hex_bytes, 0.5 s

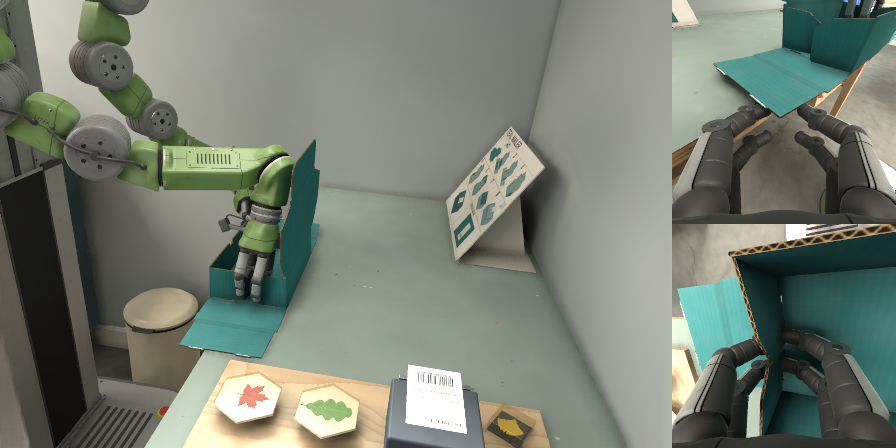R -135 540 844, -15 96 -25, 15 27 95, 0, tips 17 -9 145, 18 4 143, -18 1 141, -18 -12 146. L -150 573 1224, 54 40 -74, -81 0 -58, 27, tips 18 22 147, 18 -21 147, -18 -21 146, -18 21 147. Base. Camera 1381, 3 41 91, 100 -7 0

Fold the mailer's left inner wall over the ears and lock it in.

800800800800800800FFF8008008008008008008008008008008008009877A37DE672751BC6C7E800800800800800800800800800800800800800800800
